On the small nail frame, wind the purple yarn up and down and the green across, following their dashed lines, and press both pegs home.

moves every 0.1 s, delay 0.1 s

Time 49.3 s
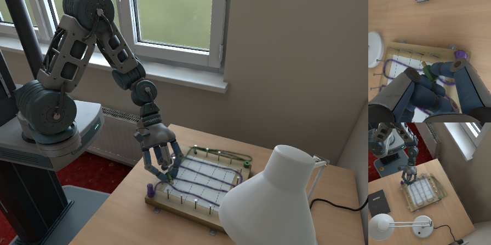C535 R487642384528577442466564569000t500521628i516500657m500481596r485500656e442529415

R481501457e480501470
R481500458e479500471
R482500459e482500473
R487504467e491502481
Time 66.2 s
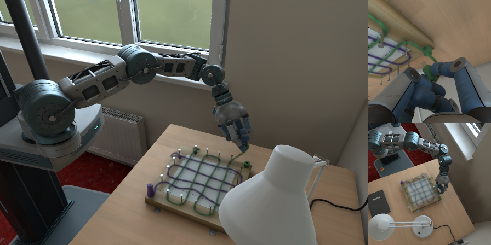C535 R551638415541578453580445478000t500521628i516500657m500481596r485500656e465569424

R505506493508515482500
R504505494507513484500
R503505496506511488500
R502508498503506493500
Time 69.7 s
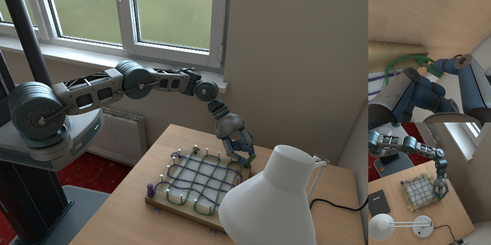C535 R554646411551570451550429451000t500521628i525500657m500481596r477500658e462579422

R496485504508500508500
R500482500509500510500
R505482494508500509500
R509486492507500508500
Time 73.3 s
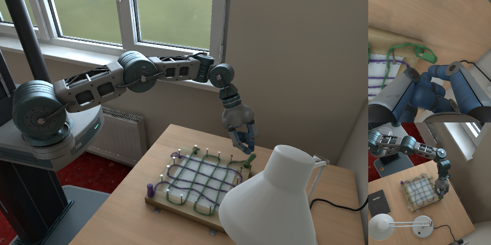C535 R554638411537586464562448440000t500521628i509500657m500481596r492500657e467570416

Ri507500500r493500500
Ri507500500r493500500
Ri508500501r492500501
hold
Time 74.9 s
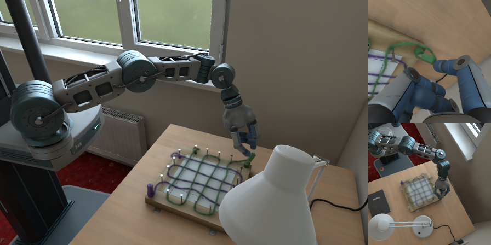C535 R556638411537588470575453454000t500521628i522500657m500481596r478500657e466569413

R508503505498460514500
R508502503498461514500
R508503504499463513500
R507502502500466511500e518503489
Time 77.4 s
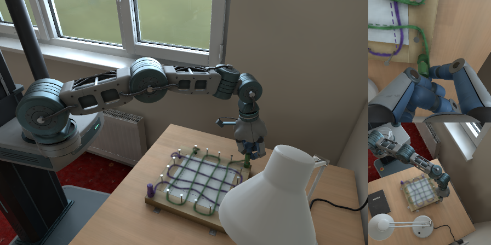C535 R558647413519598497586485548000t500521628i509500652m500481596r492500652e476570401

R499500499507498487500
R497499497509498484500
R498501500509498485500e470504479
R498502500507499488500
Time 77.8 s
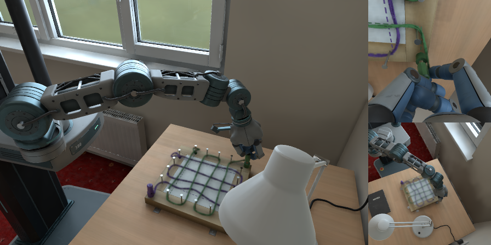C535 R558647412535593507581466548000t500521628i509500652m500481596r492500652e468569395

R499502499505499492500
R500502499506499497500
R501502498507500501500
R501502496507500503500
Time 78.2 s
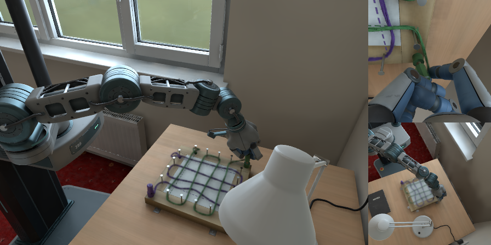C535 R558647413544589515577455545000t500522628i509500652m500481595r492500652e461571390

R501502498507500503500
R500503498505500502500
R500504499
hold
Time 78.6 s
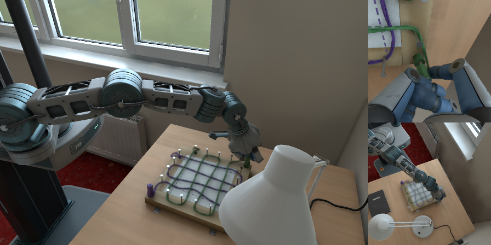C535 R558647412541589522579454541000t500522627i509500652m500482595r492500652e463572386

hold
hold
Ri507500505r492500506
Ri513500506r486500506
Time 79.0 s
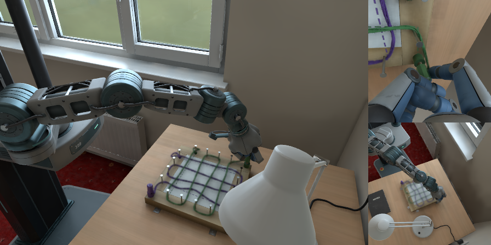C535 R559647412541589522578454541000t500522627i509500652m500482595r492500652e463572386

hold
Rt500508492
Rt500507494m500495501
Rt500506494
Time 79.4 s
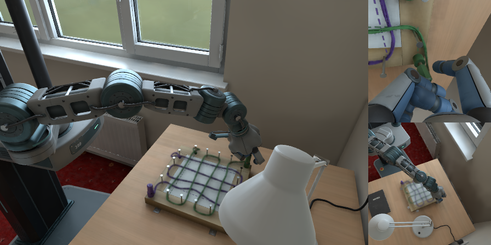C535 R558648412541589522578454541000t500522627i521500658m500482595r479500657e463572386

Ri501500500m500495500
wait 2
R499502500498500504500
R498503499496500509500
R499503499494500511500
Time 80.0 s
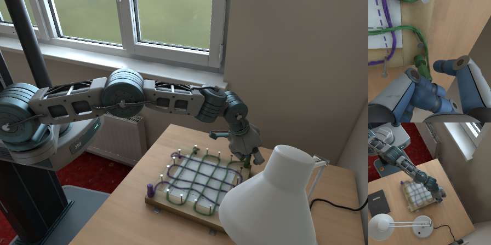C535 R558648412537590521580457542000t500523627i522500658m500482595r478500658e464572386

R499503499494500510500
R499504500496500506500
R499506500
R499508499
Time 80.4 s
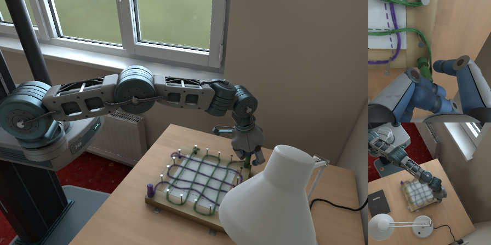C535 R557649411527595515584469544000t500523626i522500658m500482595r478500658e470571390

R500510499500500501500t500506494
R501511500
R500513500t500509491m500495500
R499515501t500509491
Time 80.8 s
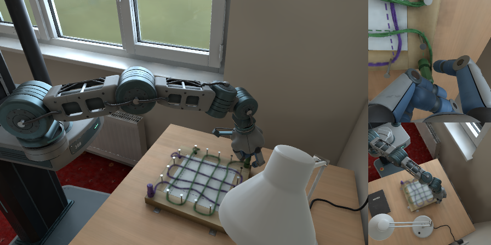C535 R557650411527595515584469544000t500524624i522500658m500483594r478500658e471572390

R499516501t500507494m500495500
R499516501t500508491m500494499
Rt500510489m500494499
Rt500511487m500494499
Rt500511485m500494498
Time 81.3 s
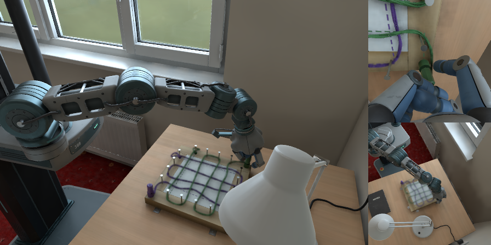C535 R557651411527595515584469544000t500528623i522500658m500485592r478500658e471572390

Rt500511483m500494498
R501515501t500510482
R502515501t500510480
R502516502t500509479
R503517502t500509478
R503518502t500509477
R502520502t500510476m500494498
hold
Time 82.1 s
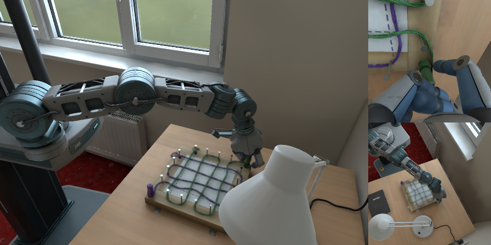C535 R557651411528595515584469544000t500527621i522500658m500485590r478500658e471572390

R502520501t500511476
hold
Rt500511477
hold
R502519502t500511478
R502511502t500511479
R502501502e500503500
R502490502
R502478501500501500500t500506490
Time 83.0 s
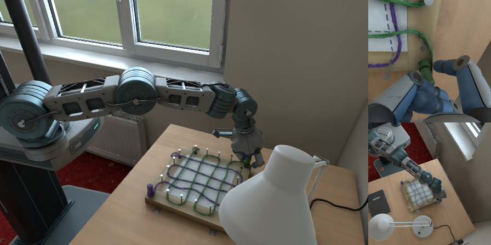C535 R557651411526595515584470544000t500527622i522500658m500485590r478500658e471573390

R499474500500506499500t500503496
R498477500500512497500t500502498
R497486499499521495500t500502497m500494499
R497493501499529494500
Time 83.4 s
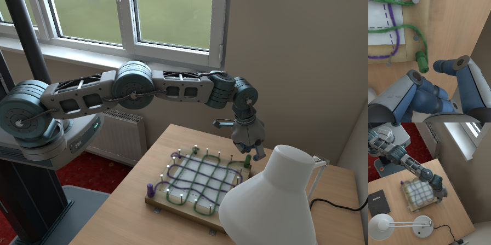C535 R557642411529595512587468537000t500526624i522500658m500484591r478500658e469568391

R496498502499533494500t500503496m500495500
R496498501498534494500m500495500e489500524
R496499500498534494500e493503525
R496500501498534493500e498504527
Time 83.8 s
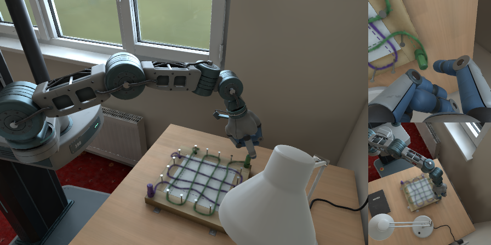C535 R556639411539592496592461497000t500525625i522500658m500483591r478500658e462565398

R497499502498534493500e504504529
R497500502498533494500
R498500501498530494500
R498500500498525495500
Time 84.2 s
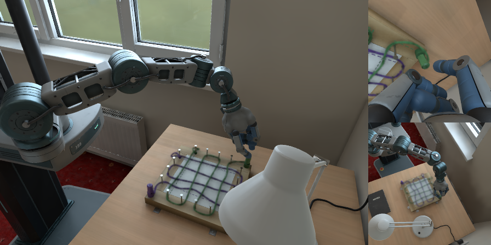C535 R555639411540588475576453456000t500525625i522500658m500483591r478500658e463567409

R498499501499515497500
R499500501499506499500
hold
hold
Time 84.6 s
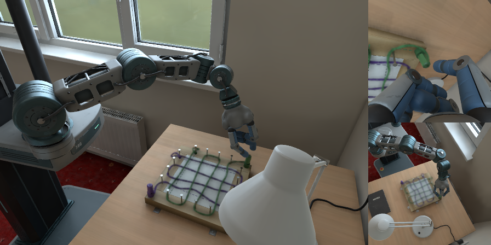C535 R554639411537586465561449440000t500524625i522500658m500483591r478500658e467568415

hold
hold
Ri493500501r507500501
hold
Ri493500500r507500500
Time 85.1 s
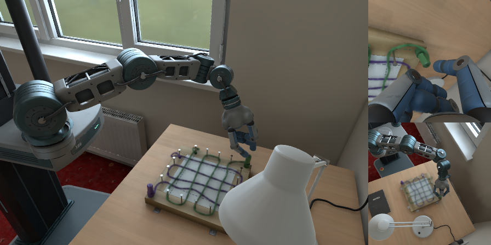C535 R554639411537586464562448440000t500524625i521500658m500483591r479500658e467568416

Ri490500498r510500498
hold
Ri494500498r506500498
hold
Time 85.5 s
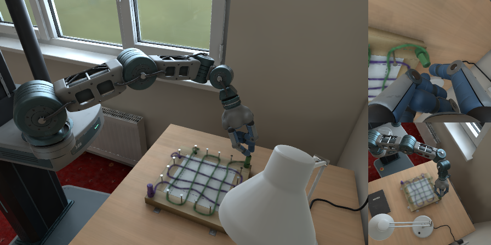C535 R554639411537586464562448440000t500524625i510500657m500483591r490500657e467568416

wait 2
R502505500
R504509500
R503509500
R501505499
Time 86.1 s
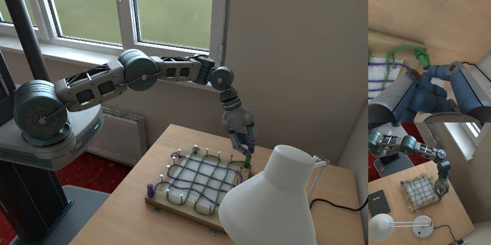C535 R555641411537586464562449440000t500524625i509500657m500483591r491500657e468569416

R499504500r502500500
R499504500r503500499
R498503499i497500499
R497504499i496500499r505500498
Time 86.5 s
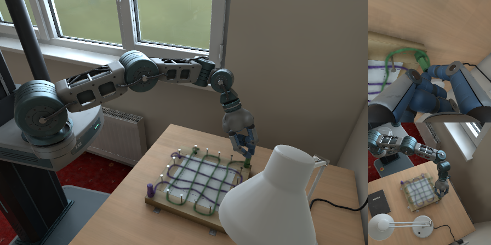C535 R555642411537586464561448440000t500524625i509500657m500483591r491500657e468570416

R498506499i494500498
R499508499i492500497r506500497
R499510499i490500495r506500496
R499513499i489500494r507500495
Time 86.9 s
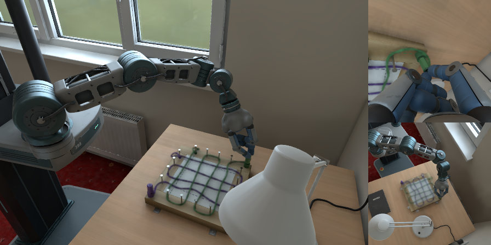C535 R555642411538585464561448440000t500524625i509500657m500483591r492500657e467570415

R499515499
R499515499
hold
R499513499
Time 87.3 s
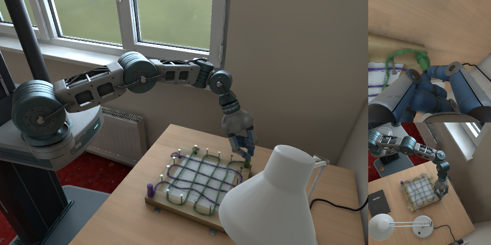C535 R555643411539585464560447440000t500524625i508500656m500483591r490500656e467571416

Ri500500499r505500500
Rr507500499
Rr507500499
R499508500i497500500r508500499
R499499501i495500500r508500498e499499500
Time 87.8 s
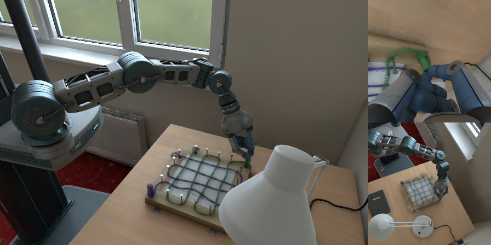C535 R554643410538585464560447440000t500524625i510500656m500483591r492500657e467571415

R499485503i493500499e499493502
R497470504i496500498r498500499e496485502
R494458506i496500497r495500500
R489456509499500499500i498500498r499500499
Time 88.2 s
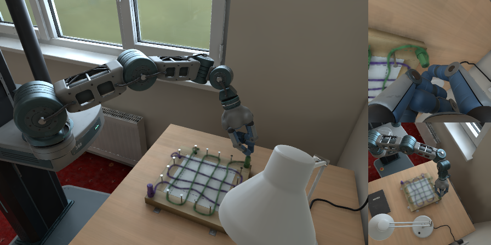C535 R554637411537586464562448441000t500524625i509500658m500483591r493500658e466568416

R486459514497500498500r502500498
R483461517496500497500
R484468514497500497500r502500499
R488477510498501498500
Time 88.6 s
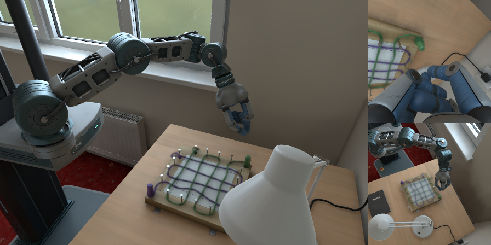C535 R548619417540583462560445442000t500524625i508500656m500483591r491500657e461557419

R493486505
hold
R500499500
R500500500
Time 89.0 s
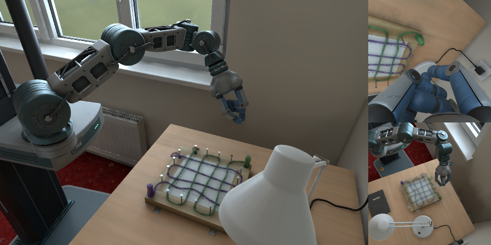C535 R545612420541582461559443443000t500524625i508500656m500483591r491500657e459553421

hold
Rt500489513i510500500m500500528r490500500
Rt500457529i523500502m500541563r478500501
Rt500440528i536500502m500561564r468500501
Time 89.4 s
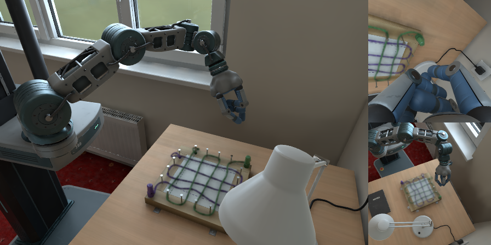C535 R545612420541582460559443443000t500522629i510500656m500482593r490500657e459553422

Rt500438516i536500501m500568553r468500501
Rt500450504i538500499m500562523r466500500
Rt500461502i535500500m500553505r459500499
Rt500459499i542500499m500550501r455500499
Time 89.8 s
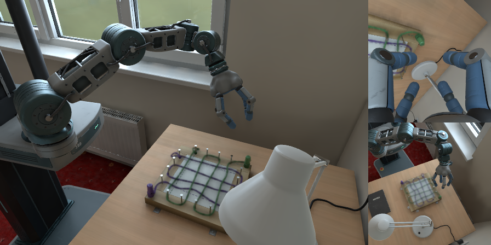C535 R545612419541582460559443443074t500449658i550500659m500542656r453500659e459553422

Rt500473500i529500500m500533500r469500500
hold
Rt500493499i509500498m500508498r492500498
Rm500505499r495500499
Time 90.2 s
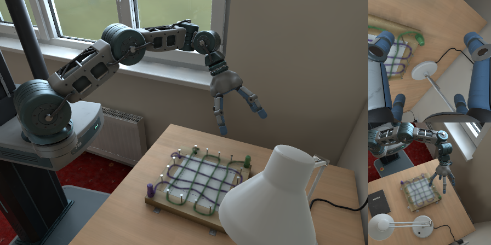C535 R545612419541582460559443443160t500410658i589500659m500589658r411500659e459553422

Ri503500499
hold
hold
hold
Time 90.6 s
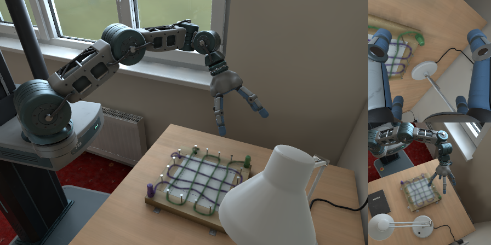C535 R545613419541582460559443443160t500406657i593500657m500594657r406500658e459553422

hold
hold
hold
hold
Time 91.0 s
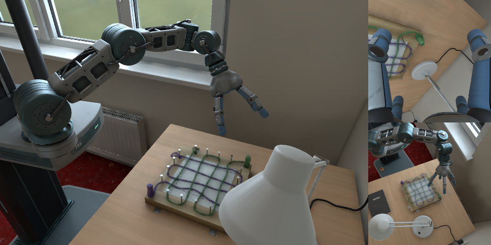C535 R545613419541582460559443443160t500406657i593500657m500594657r406500658e459553422

hold
hold
hold
hold
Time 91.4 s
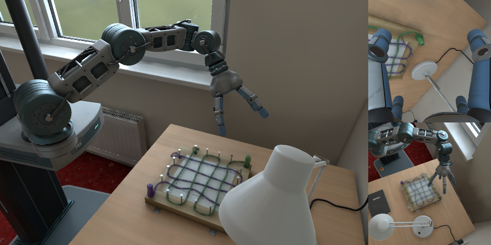C535 R545613419541582460559443443160t500406657i593500657m500594657r406500658e459553422

done
